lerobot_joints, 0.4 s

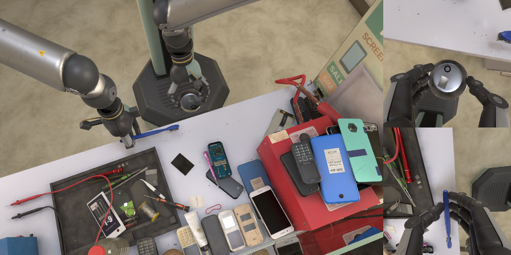R joints 93 55 -117 115 -61 -13 -32, 470 -274 42, 12 5 -99, -99 3 -12, 5, tips 0 -13 145, 23 10 146, 0 9 147, -23 10 147. L joints 87 -10 -119 106 -75 -29 -56, 388 -59 8, 35 3 -93, 10 -100 1, 71, tips 0 47 145, 23 -34 146, 0 -42 146, -23 -36 146. Torso joints 710. Camera 784 -180 772, -36 11 -93, 32 95 -1
{"right_j1.pos": 93.2, "right_j2.pos": 55.3, "right_j3.pos": -116.7, "right_j4.pos": 114.8, "right_j5.pos": -61.1, "right_j6.pos": -12.6, "right_j7.pos": -31.9, "right_grip.pos": 4, "right_thumb_x.pos": 0.0, "right_thumb_y.pos": -13.5, "right_thumb_z.pos": 145.1, "right_index_x.pos": 23.0, "right_index_y.pos": 9.7, "right_index_z.pos": 146.5, "right_middle_x.pos": 0.0, "right_middle_y.pos": 9.3, "right_middle_z.pos": 146.7, "right_ring_x.pos": -23.0, "right_ring_y.pos": 10.3, "right_ring_z.pos": 146.8, "left_j1.pos": 87.0, "left_j2.pos": -10.2, "left_j3.pos": -119.2, "left_j4.pos": 106.3, "left_j5.pos": -74.5, "left_j6.pos": -28.7, "left_j7.pos": -55.7, "left_grip.pos": 56, "left_thumb_x.pos": 0.0, "left_thumb_y.pos": 46.8, "left_thumb_z.pos": 144.7, "left_index_x.pos": 23.0, "left_index_y.pos": -33.6, "left_index_z.pos": 146.5, "left_middle_x.pos": 0.0, "left_middle_y.pos": -41.6, "left_middle_z.pos": 146.4, "left_ring_x.pos": -23.0, "left_ring_y.pos": -36.0, "left_ring_z.pos": 146.2, "t1.pos": 710.4}

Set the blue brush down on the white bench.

{"right_j1.pos": 91.7, "right_j2.pos": 54.8, "right_j3.pos": -117.2, "right_j4.pos": 113.3, "right_j5.pos": -59.4, "right_j6.pos": -13.0, "right_j7.pos": -33.1, "right_grip.pos": 0, "right_thumb_x.pos": 0.0, "right_thumb_y.pos": -3.3, "right_thumb_z.pos": 141.1, "right_index_x.pos": 23.0, "right_index_y.pos": 5.4, "right_index_z.pos": 144.8, "right_middle_x.pos": 0.0, "right_middle_y.pos": -0.7, "right_middle_z.pos": 142.7, "right_ring_x.pos": -23.0, "right_ring_y.pos": 6.6, "right_ring_z.pos": 145.4, "left_j1.pos": 94.4, "left_j2.pos": -4.9, "left_j3.pos": -117.4, "left_j4.pos": 113.9, "left_j5.pos": -73.9, "left_j6.pos": -24.5, "left_j7.pos": -55.9, "left_grip.pos": 44, "left_thumb_x.pos": 0.0, "left_thumb_y.pos": 36.3, "left_thumb_z.pos": 144.6, "left_index_x.pos": 23.0, "left_index_y.pos": -32.0, "left_index_z.pos": 146.3, "left_middle_x.pos": 0.0, "left_middle_y.pos": -31.3, "left_middle_z.pos": 145.8, "left_ring_x.pos": -23.0, "left_ring_y.pos": -31.5, "left_ring_z.pos": 145.6, "t1.pos": 708.7}
